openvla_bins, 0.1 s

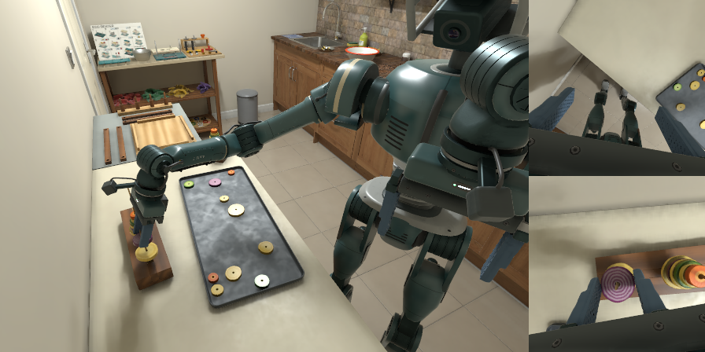R -309 150 751, -30 88 36, -57 -47 68, 44. L 211 87 375, 0 82 57, -80 -35 49, 110. Base. Camera 690, 0 -82 -57

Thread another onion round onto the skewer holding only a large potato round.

128 135 132 128 128 128 98 128 128 128 128 128 128 255 128 128 128
